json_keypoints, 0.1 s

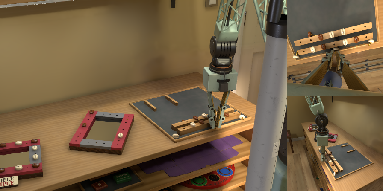R 690 -268 827, 0 0 -100, -35 -94 0, 13. Camera -496 745 1681, 79 -44 -43, -48 -88 1
{"arm": {"points": [690.6, -268.5, 947.3, 695.8, -253.2, 827.2, 684.5, -283.8, 827.3]}}

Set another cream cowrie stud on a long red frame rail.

{"arm": {"points": [690.4, -268.4, 938.0, 695.8, -253.2, 818.0, 684.5, -283.8, 818.0]}}
